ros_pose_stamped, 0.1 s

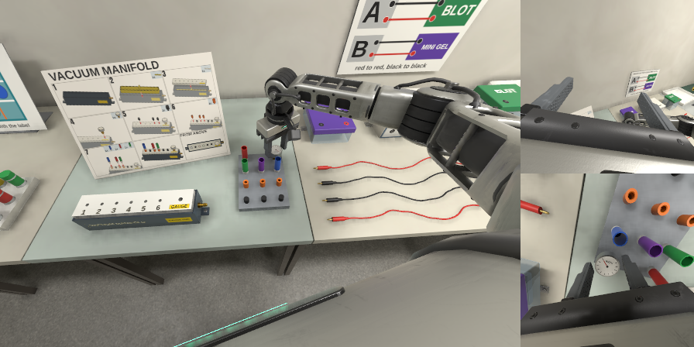R 510 -203 62, 0 0 -100, -29 96 0, 49. L 427 88 612, 75 -66 -7, -66 -74 -13, 110. Base. Head -18 54. Camera 110 -23 538, 56 -18 -81, -31 -95 0
right_pose: {position: {x: 0.5104, y: -0.2032, z: 0.0618}, orientation: {x: -0.149, y: 0.989, z: -0.001, w: 0.001}}
right_gripper: {position: 0.0488}
left_pose: {position: {x: 0.4269, y: 0.0884, z: 0.6119}, orientation: {x: 0.667, y: -0.301, z: 0.652, w: 0.200}}
left_gripper: {position: 0.1100}
base: {forward: 0.0000, left: 0.0000, turn_left: 0.000}
head: {pan: -0.314, tilt: 0.943}

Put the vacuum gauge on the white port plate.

right_pose: {position: {x: 0.5105, y: -0.2032, z: 0.0554}, orientation: {x: -0.149, y: 0.989, z: -0.001, w: 0.002}}
left_pose: {position: {x: 0.4265, y: 0.0886, z: 0.6122}, orientation: {x: 0.667, y: -0.301, z: 0.652, w: 0.200}}
base: {forward: 0.0001, left: 0.0000, turn_left: 0.000}
